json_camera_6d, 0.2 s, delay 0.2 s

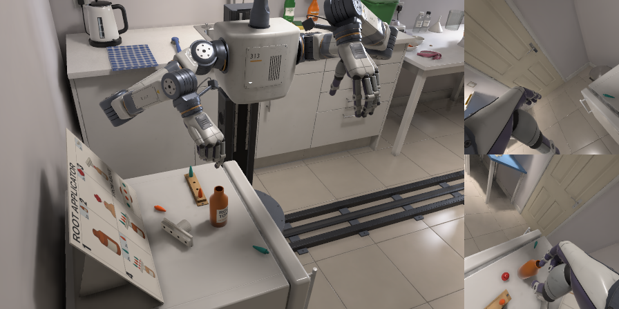R -57 16 1024, -3 82 57, 70 42 -57, 19, tips 15 23 124, 15 70 125, 7 43 74, -9 40 66, -21 39 59. L 280 -131 921, -3 82 57, -35 -55 76, 96, tips 15 12 123, 21 -106 124, 4 -106 125, -13 -107 122, -28 -104 102. Base. Camera 1638, 3 -82 -57
{"right": {"position": [-0.057, 0.016, 1.024], "rotation": [0.709, -0.386, 0.590, 0.705, 0.424, -0.569], "gripper": 0.019, "thumb": [0.015, 0.023, 0.124], "index": [0.015, 0.070, 0.125], "middle": [0.007, 0.043, 0.074], "ring": [-0.009, 0.040, 0.066], "little": [-0.021, 0.039, 0.059]}, "left": {"position": [0.280, -0.131, 0.921], "rotation": [-0.937, 0.176, -0.303, -0.348, -0.546, 0.762], "gripper": 0.096, "thumb": [0.015, 0.012, 0.123], "index": [0.021, -0.106, 0.124], "middle": [0.004, -0.106, 0.125], "ring": [-0.013, -0.107, 0.122], "little": [-0.028, -0.104, 0.102]}, "base": [0.000, 0.000, 0.000]}

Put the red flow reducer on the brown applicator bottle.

{"right": {"position": [-0.046, 0.030, 1.046], "rotation": [0.455, -0.498, 0.739, 0.890, 0.284, -0.357], "gripper": 0.017, "thumb": [0.015, 0.024, 0.124], "index": [0.015, 0.070, 0.125], "middle": [0.007, 0.043, 0.074], "ring": [-0.010, 0.040, 0.066], "little": [-0.021, 0.039, 0.060]}, "left": {"position": [0.280, -0.131, 0.921], "rotation": [-0.937, 0.175, -0.303, -0.348, -0.546, 0.762], "gripper": 0.096, "thumb": [0.015, 0.012, 0.123], "index": [0.021, -0.106, 0.124], "middle": [0.004, -0.106, 0.125], "ring": [-0.013, -0.107, 0.122], "little": [-0.028, -0.104, 0.102]}, "base": [0.000, 0.000, 0.000]}
